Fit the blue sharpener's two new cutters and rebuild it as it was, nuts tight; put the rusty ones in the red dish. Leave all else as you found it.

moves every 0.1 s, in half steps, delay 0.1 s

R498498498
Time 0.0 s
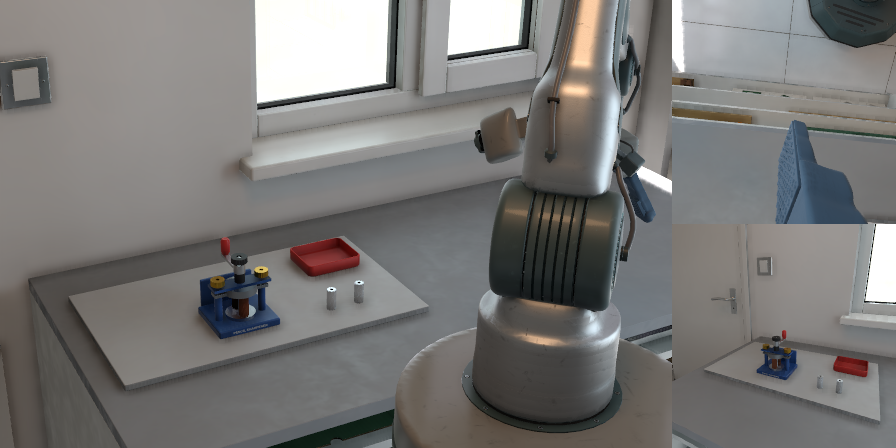C526 R589684612500600500405500470090e572546553

B504500503
B515501510
B530503520
B543504528
B551505534
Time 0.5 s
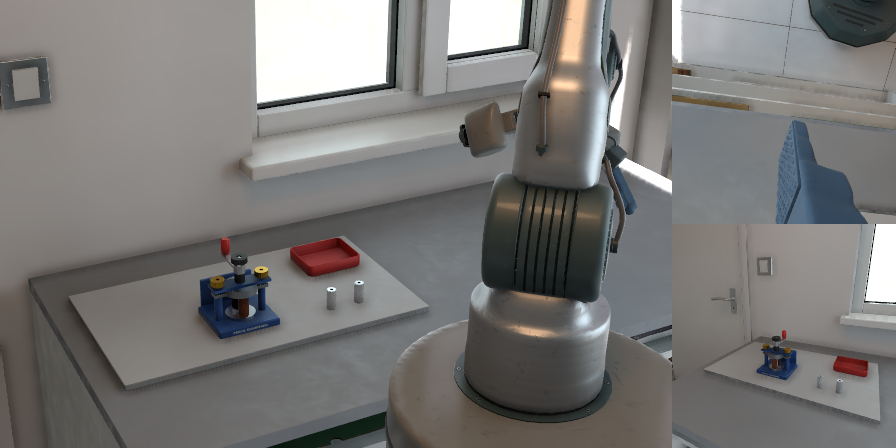C526 R582684621499600500406499466090e568546559

B555506537
B554506536
B548505532
B537503526
B524502517
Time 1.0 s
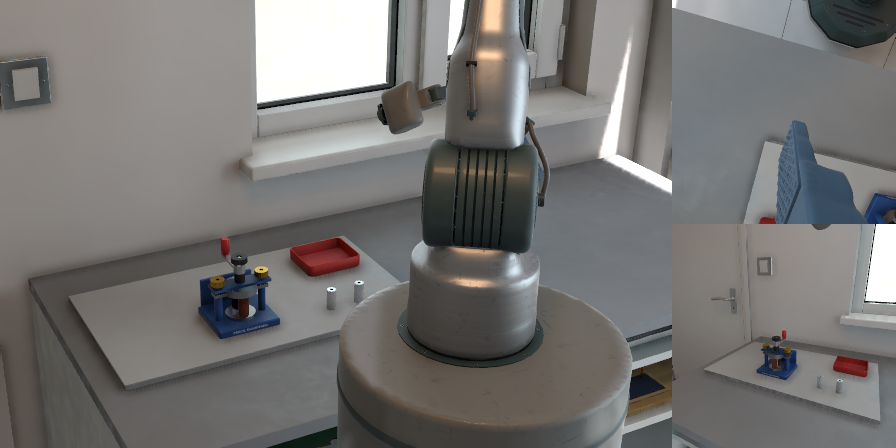C526 R554684648500600499411500454090e548546585

hold
hold
hold
R498498500
hold
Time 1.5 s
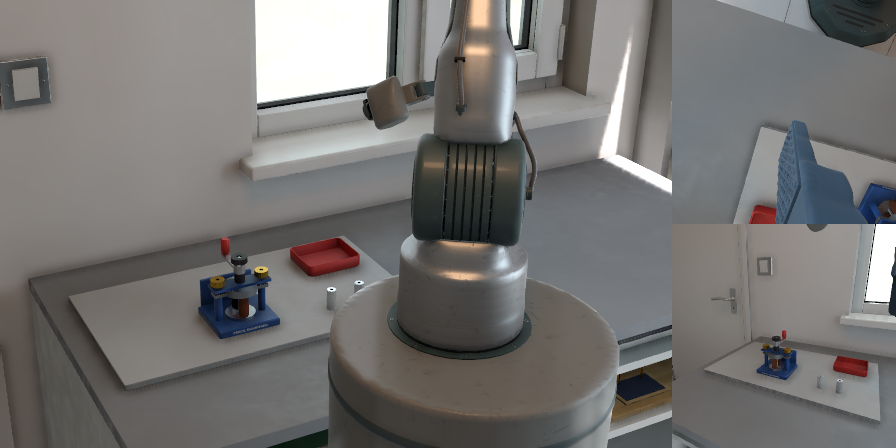C526 R550684651500600500412500453090e543546589

hold
hold
hold
hold
hold
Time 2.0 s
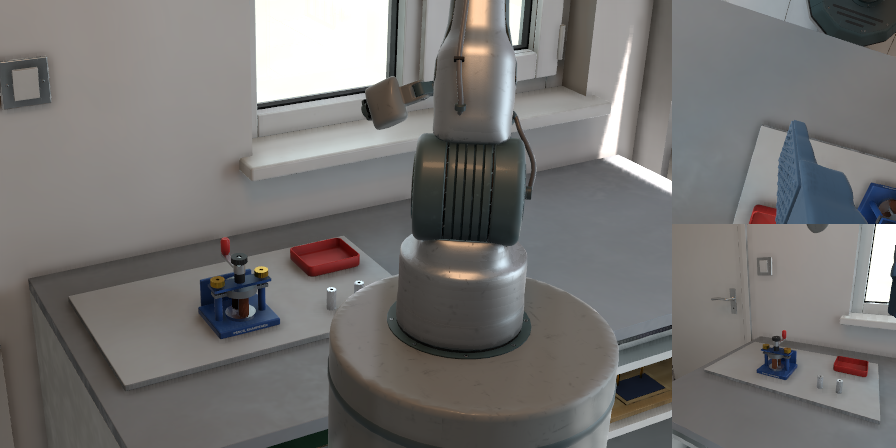C526 R550684651500600499412500453090e543546590

R477504502500520500500
R450510505500542502500
R417518510500568502500
R393522514501590504460
R381526515501602504460
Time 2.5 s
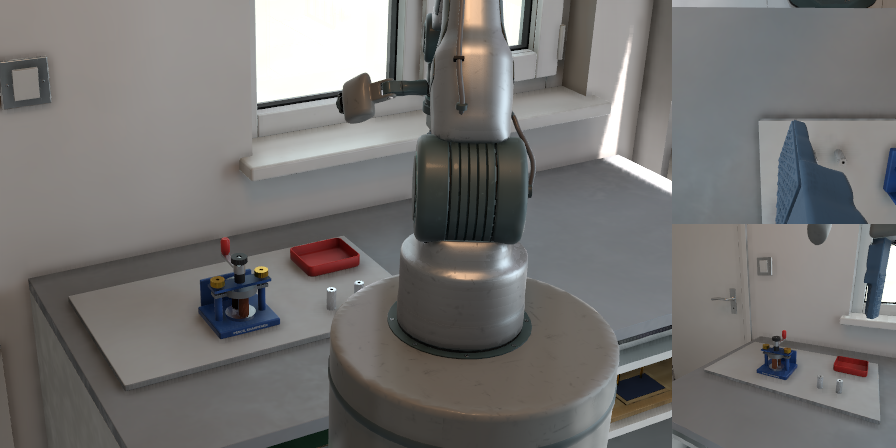C526 R537687653499600499401499488090e539547593

R378526517503604505460
R378526517503602505460
R380526517503602505478
R382526518503600505500
R384524518506600503500
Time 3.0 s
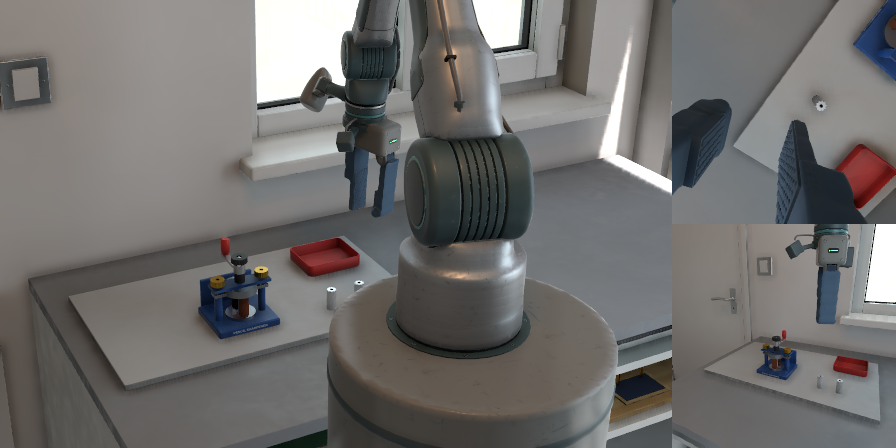C526 R505695658497600502433496574036e523553599

R384524518506598501500
R387524517506598501500
R387526517506598501500
R389524515506598501500
R406520512504584501500
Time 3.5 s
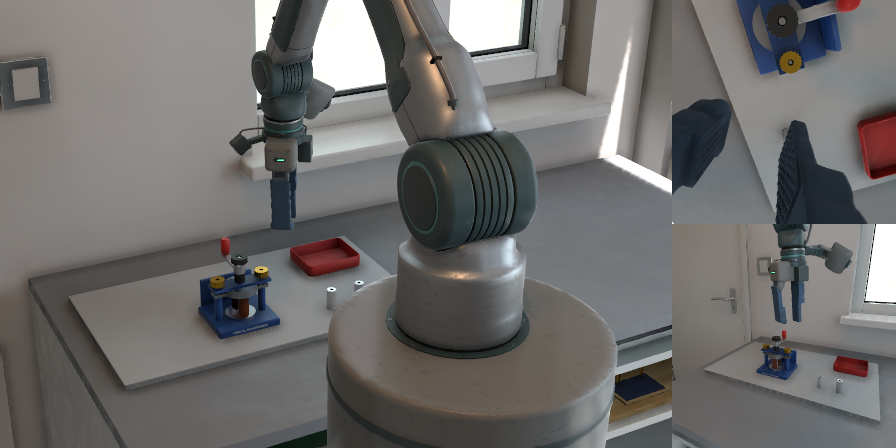C526 R475702663502600507517492598036e504563603

R431514509502562500500
R462508505502536500500
R487502502502514502500
hold
hold
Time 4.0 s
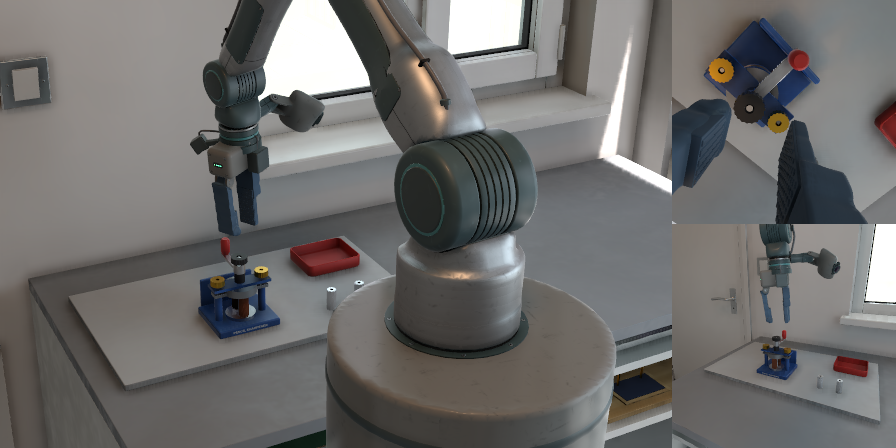C526 R462706665505600508554491584036e494570605

R502496498500500500500
hold
R499506496
R496532487
R493556482
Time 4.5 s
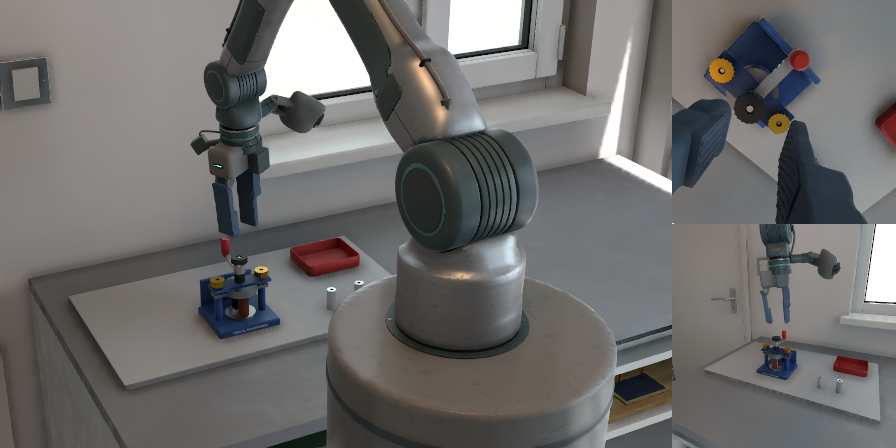C526 R462707665505600508554491584036e494570605

R496566487
R499558494
R501534496
R499512496
hold
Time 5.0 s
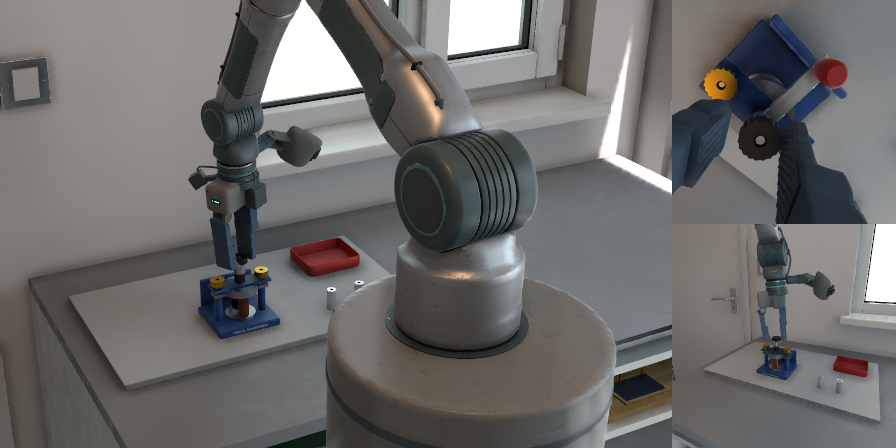C526 R461721663505600508554491584036e490579609

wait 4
R503496496
hold
R503496496
hold
hold
R501496496500500500480
hold
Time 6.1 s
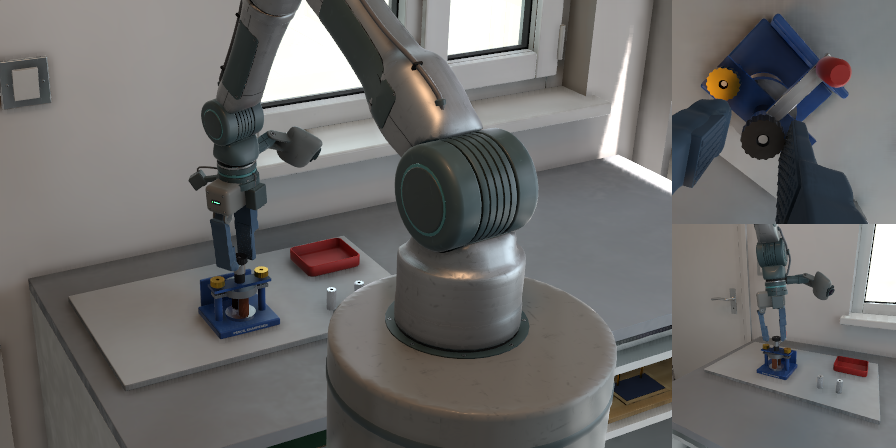C526 R461721662505600508554491584036e489579609

hold
hold
hold
hold
R496496499500450500500
R489496502500402500500
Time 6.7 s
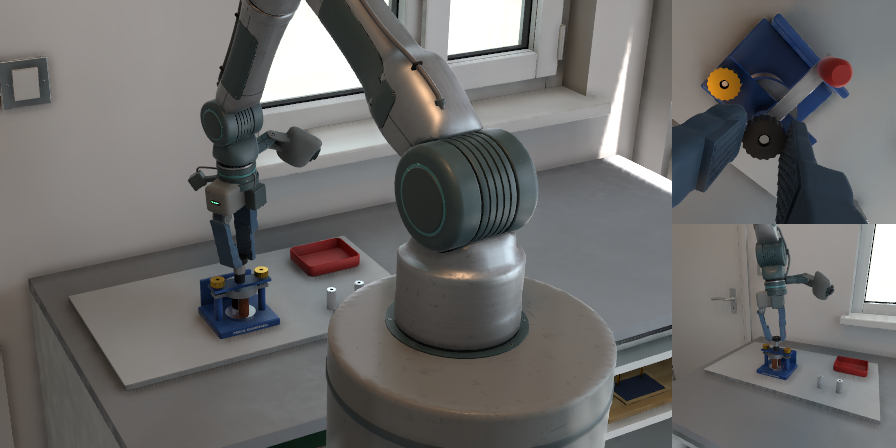C526 R461721662505600508554491584026e489579609

R486496499500382500500
R487496495500384500500
R487496491500386500500
R488496489500386502500
R491496486498386502500
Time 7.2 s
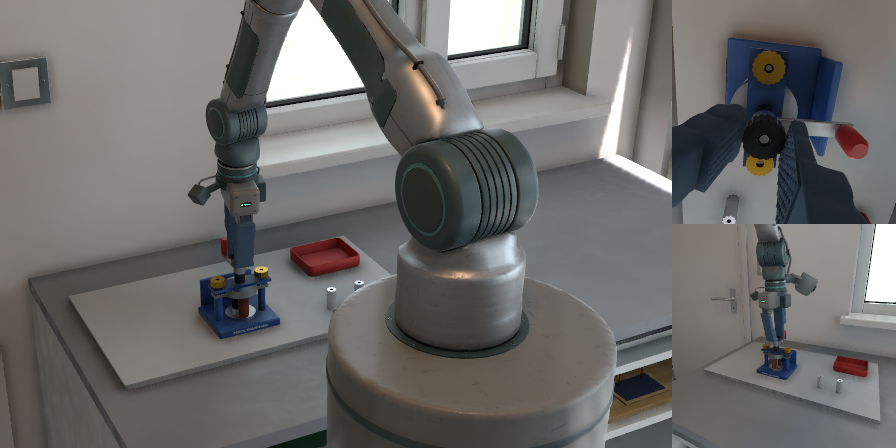C526 R457720663497600509459491591026e490578609

R493496484498386500500
R495496483498384500500
R498496481498382500500
R502498480498380500500
R506498481498380498500
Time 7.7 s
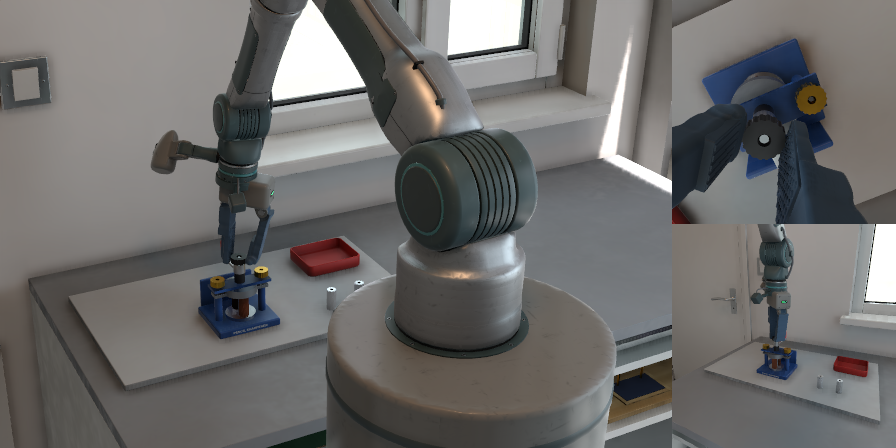C526 R455720660491600501401491508026e492578610

R510498482498380498500
R512498482498380498500
R515498485500380498500
R516496489500380498500
R518496491498380498500
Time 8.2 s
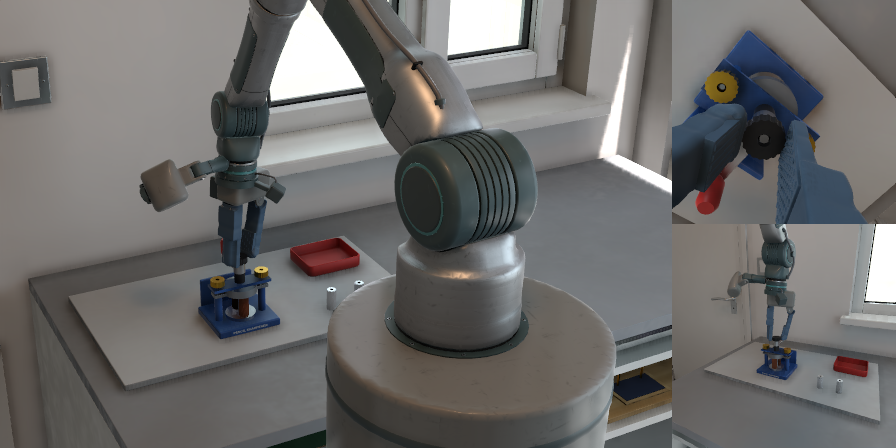C526 R457720656495600493448491415026e491579611

R519496496501380496500
R518496500500380498500
R518496501500382498500
R515496505500382498500
R515496509500380498500
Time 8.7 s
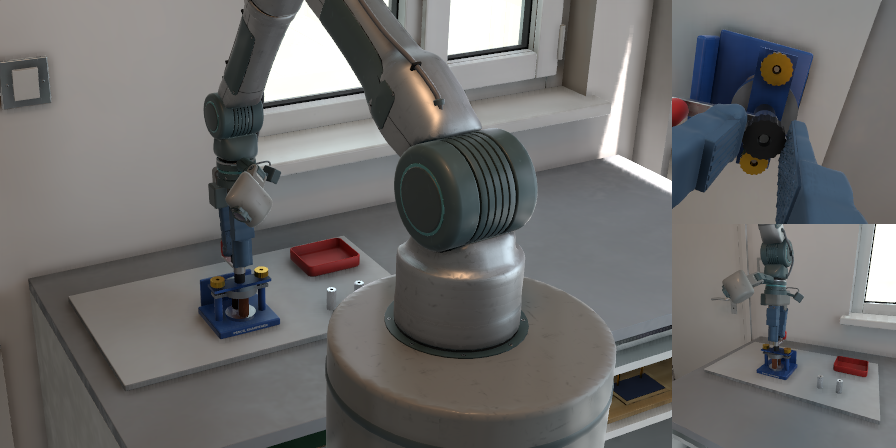C526 R460720656504600492553491416026e490580611

R512496511502380498500
R508496512502380498500
R504496513502380498500
R502496513500380498510
R500496508500414498500
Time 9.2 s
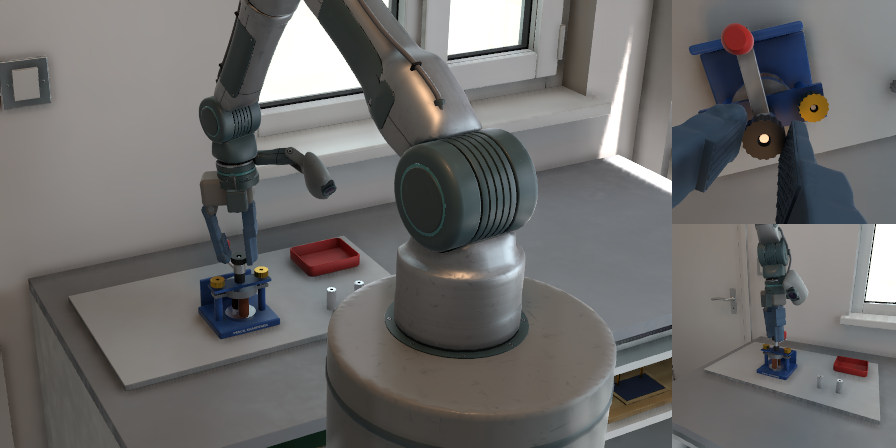C526 R462720659509600501599491509026e489579610

hold
R505498497502528500500
R508498489502582500500
R507498485500612500500
R501498482500620500500
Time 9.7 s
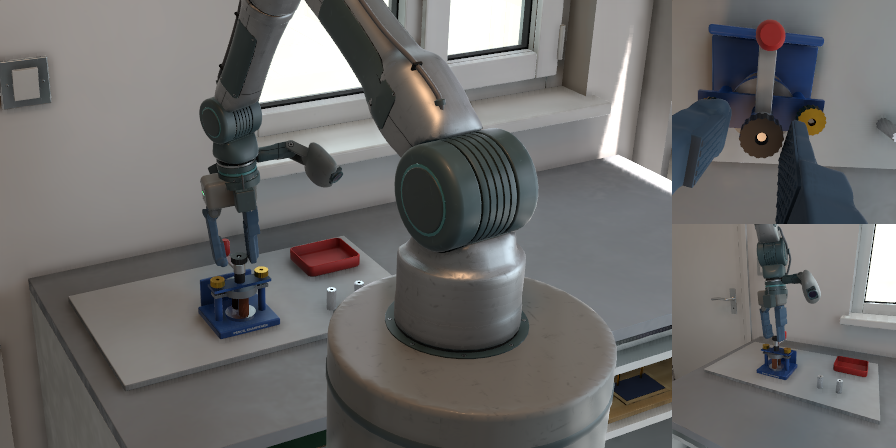C526 R463720660509600502598491520036e489579609

R498498481500620500500
R493498482500620502500
R491498486500620502500
R488498489500618502500
R485498493500618502500
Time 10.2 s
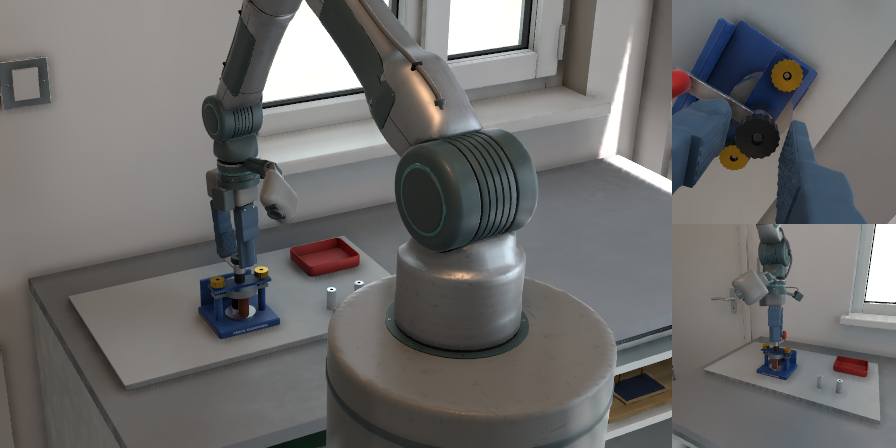C526 R461720656506600494562491422036e490580610

R485496495500618502500
R484496499500618502500
R485496501500618502500
R487498506500620502500
R488498510500620502500
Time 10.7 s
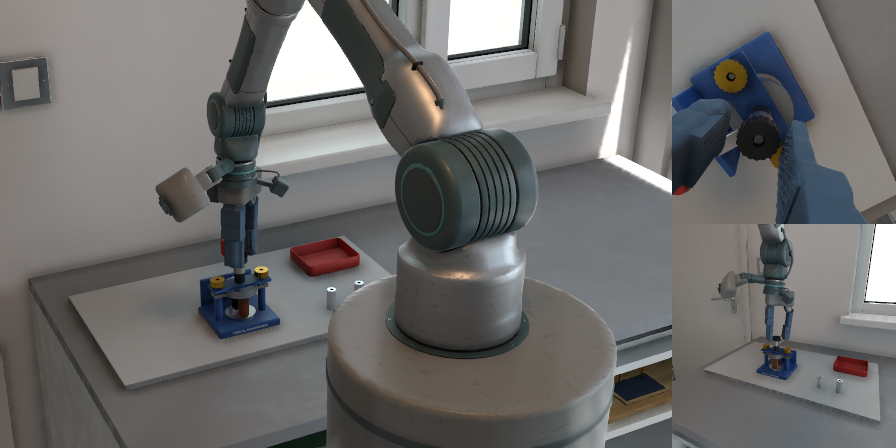C526 R457720655497600492459491409036e491580611

R490498510500618502500
R493498513502618500500
R497496514502618500500
R501496515502618500500
R505496515502618502500
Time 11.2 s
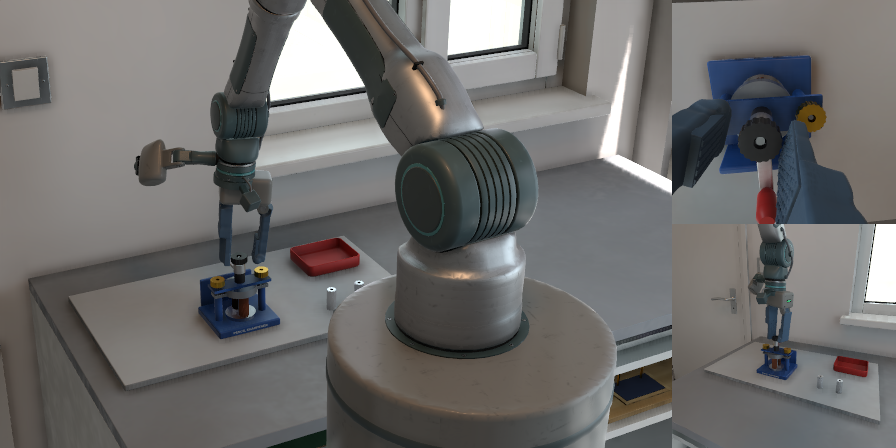C526 R455720659491600499400491496036e491579610

R507498516502618500500
R512498512500616500500
R512498511500614500500
R515496505502614500500
R516496499502614498500
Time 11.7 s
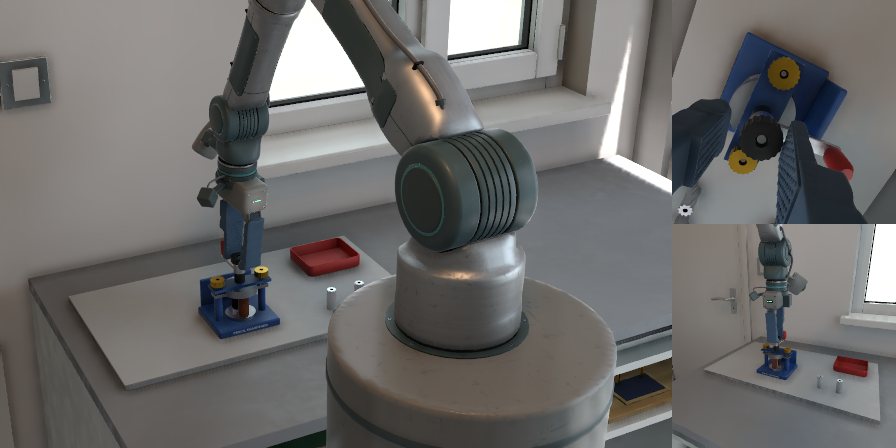C526 R457720663495600507449492586036e491578610

R515498497500590498500
R509498498500544500500
R504498499500512500500
hold
hold
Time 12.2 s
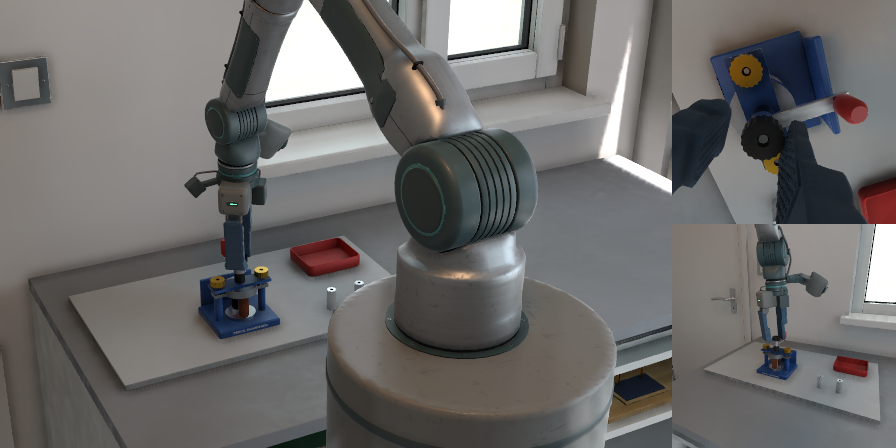C526 R459720663500600509508491599036e490578609

R501498496500498500480
R501498496500492500500
R495498495500454500500
R491498494500412500500
R487498491500390500500
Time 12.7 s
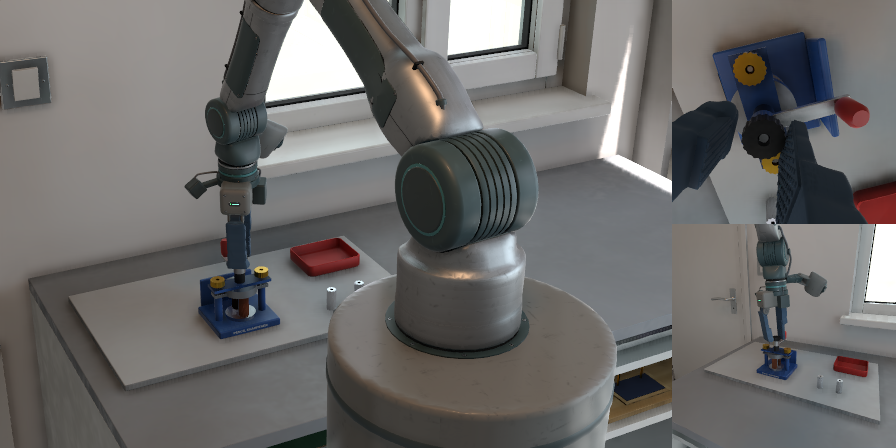C526 R459720663499600509495491599026e490578609

R488496489500386500500
R491496486500386500500
R493496484500386500500
R495496483498384500500
R498498481498382500500
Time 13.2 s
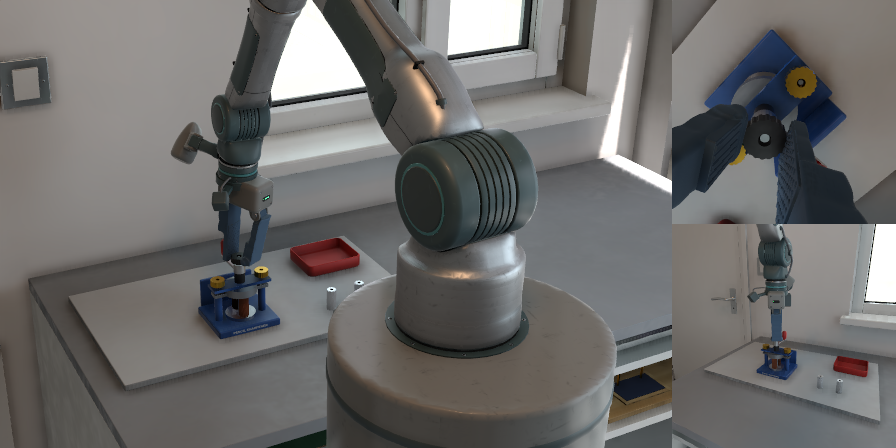C526 R456720661492600505412491546026e491578610

R502498480498382500500
R506498481498382500500
R510498482498382498500
R512498482500382498500
R515498485500380498500
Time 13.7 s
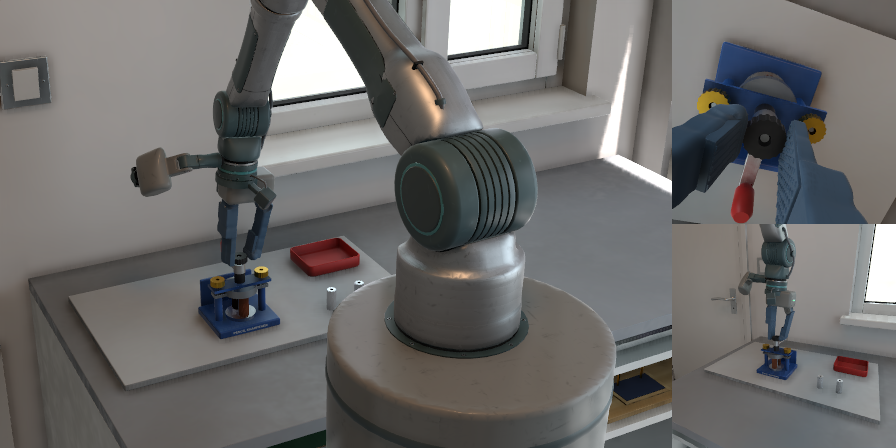C526 R456720658492600495418491443026e492579611

R517498487498380498500
R518498491499382496500
R519498496501382496500
R519498498500382498500
R518496501500380498500
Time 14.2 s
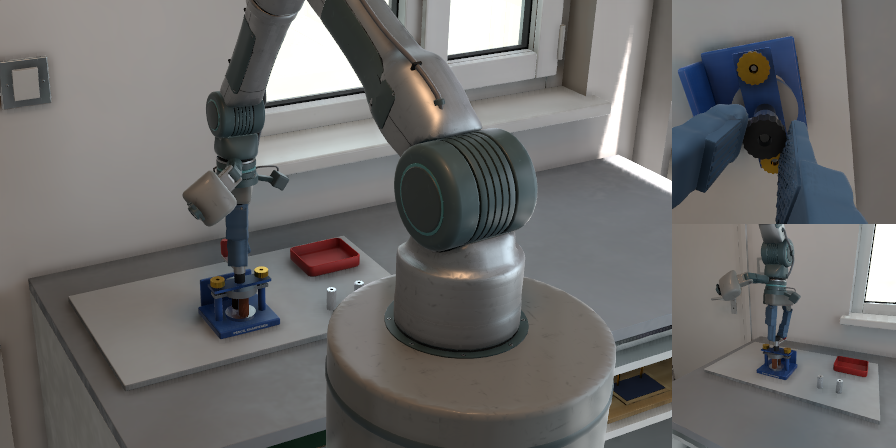C526 R459720656501600491513491401026e490580611

R517496505500380498500
R515496509500382498500
R512496511500382498500
R508496512502380498500
R506496513502380498500
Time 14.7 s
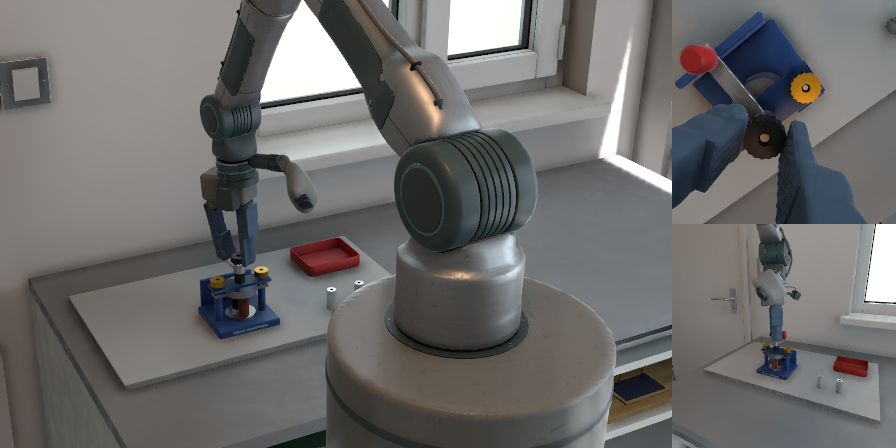C526 R462720658508600497594491466026e489580610

R502496513502382498510
R500496508502416498500
R503496505
R507498497500528500500
R508498489500582500500
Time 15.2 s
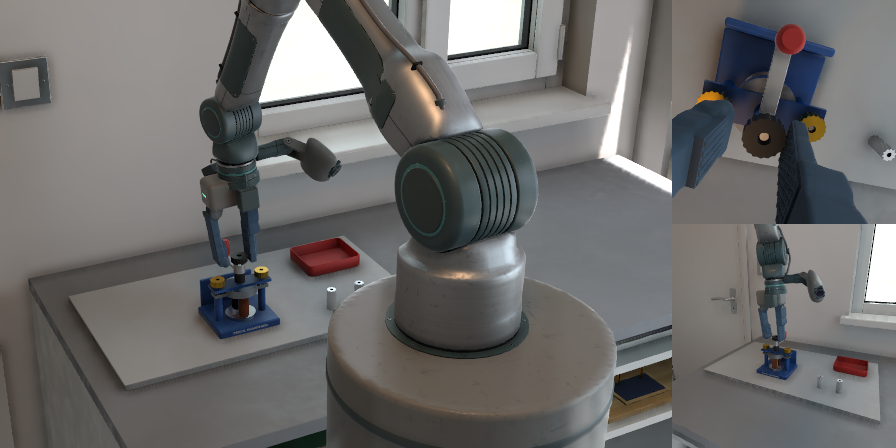C526 R462720661508600504589491545036e489579609

R505498483500612500500
R501498482500620500500
R498498481500620500500
R493498484500618500500
R491498486500618500500
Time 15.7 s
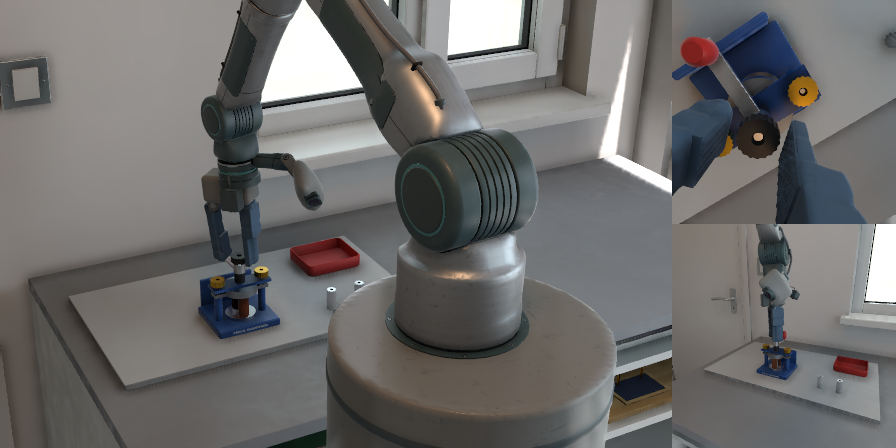C526 R463720657508600497589491455036e490579610

R488498488500620502500
R485496491500620502500
R485496495500618502500
R484498499500618502500
R485498503500618502500
